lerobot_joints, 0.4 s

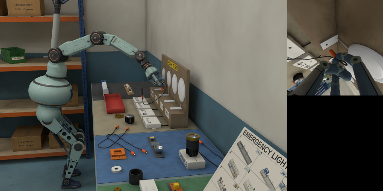R joints 31 54 55 -28 23 39, 660 -483 157, 44 -55 -71, 51 -49 70, 17, tips 0 28 103, 9 6 146, -8 6 146. Torso joints 251. Base. Camera 150 -2482 673, 19 94 -27, 98 -19 0
{"j1.pos": 31.1, "j2.pos": 54.4, "j3.pos": 54.6, "j4.pos": -28.3, "j5.pos": 23.3, "j6.pos": 38.9, "grip.pos": 12, "thumb_x.pos": 0.0, "thumb_y.pos": 28.3, "thumb_z.pos": 102.5, "index_x.pos": 8.7, "index_y.pos": 5.6, "index_z.pos": 145.9, "middle_x.pos": -8.3, "middle_y.pos": 6.0, "middle_z.pos": 145.9, "t1.pos": 251.4, "forward.pos": 0.0, "left.pos": 0.0, "turn_left.pos": 0.0}

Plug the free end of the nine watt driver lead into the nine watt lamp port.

{"j1.pos": 30.9, "j2.pos": 56.4, "j3.pos": 53.4, "j4.pos": -29.4, "j5.pos": 22.8, "j6.pos": 40.2, "grip.pos": 1, "thumb_x.pos": 0.0, "thumb_y.pos": 28.3, "thumb_z.pos": 101.8, "index_x.pos": -0.1, "index_y.pos": 4.4, "index_z.pos": 141.9, "middle_x.pos": -0.2, "middle_y.pos": 5.9, "middle_z.pos": 142.4, "t1.pos": 251.5, "forward.pos": -0.1, "left.pos": 0.0, "turn_left.pos": 0.0}
